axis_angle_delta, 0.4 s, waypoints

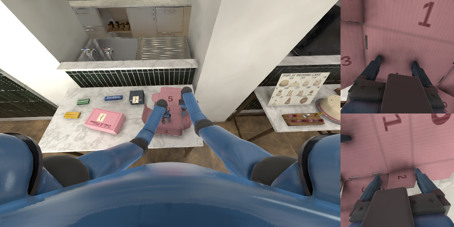R 611 -112 39, 1 0 -100, 100 -9 1, 94. L 522 56 15, 0 0 -100, -9 -100 0, 85. Base. Head 0 60. Camera 90 0 866, 50 0 -87, 0 -100 0

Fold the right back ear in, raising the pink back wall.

right position: -1.1 0.1 1.5; rotation: -0.15 0.80 -0.58 0.5
left position: 0.0 0.0 -1.7
base: 0.0 0.0 0.0
head: -0.2 0.0
